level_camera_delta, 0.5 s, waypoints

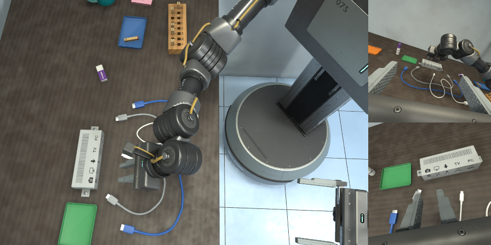R -148 794 143, -70 71 -3, 1 4 100, 26. L 256 658 40, -99 7 13, 12 -13 98, 110. Camera 924, 1 94 34, 100 -1 0

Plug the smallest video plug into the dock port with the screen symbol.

R501586565503540497500 L500500500500500500500
